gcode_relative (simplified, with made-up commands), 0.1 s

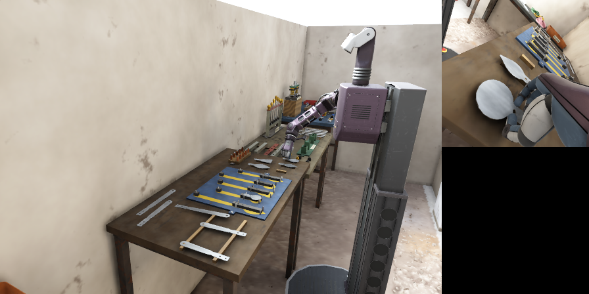R 321 -374 829, 1 6 -100, 19 98 6, 7, tips 15 25 90, 15 52 91, 5 37 57, -8 34 52, -18 33 46. Base. Camera 243 1307 1462, 27 -91 -32, -96 -29 1

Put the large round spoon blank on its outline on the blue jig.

G91 G1 X0.1 Y0.0 Z5.0 A0.0 B0.0 C0.0 S0.0
